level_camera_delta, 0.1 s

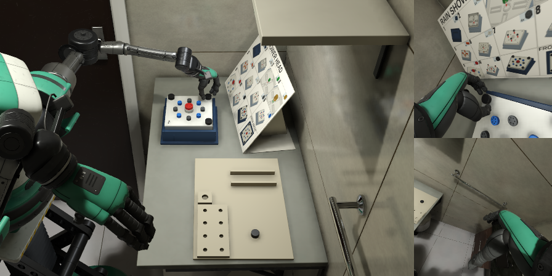R -146 607 435, 0 100 0, 98 0 -19, 96, tips 15 -12 123, 21 106 124, 4 106 125, -13 107 122, -28 104 102. L 14 1056 1350, 0 100 -1, -73 -1 -69, 32, tips 15 -24 124, 24 -71 126, 6 -71 125, -10 -40 64, -21 -39 57. Base. Camera 1154, 1 69 72, 100 -1 0

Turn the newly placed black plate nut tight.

R501500500500500500500t500500500 L501501501501446501501t500500500i500499500m500500500r500500501l500500502 B500500500
